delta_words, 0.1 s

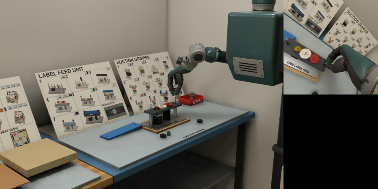R 157 445 1715, -1 100 1, -72 -1 70, 7, tips 16 35 125, 24 57 125, 6 57 126, -10 43 56, -22 42 51. Base. Camera 597, 0 26 97, 100 0 0

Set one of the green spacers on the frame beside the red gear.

R right 2 down 4 away 2 close 7t501512496i499495498m499494497r500500500l500500500 B500500500
